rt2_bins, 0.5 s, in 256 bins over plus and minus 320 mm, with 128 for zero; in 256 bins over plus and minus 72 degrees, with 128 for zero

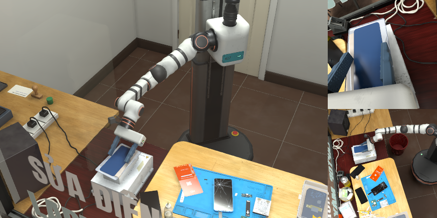R 486 -704 906, 58 -65 -50, -74 -67 0, 71. Camera 1647 -822 2098, -73 22 -64, 30 95 -2

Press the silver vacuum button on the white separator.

0 127 127 129 128 128 128 40
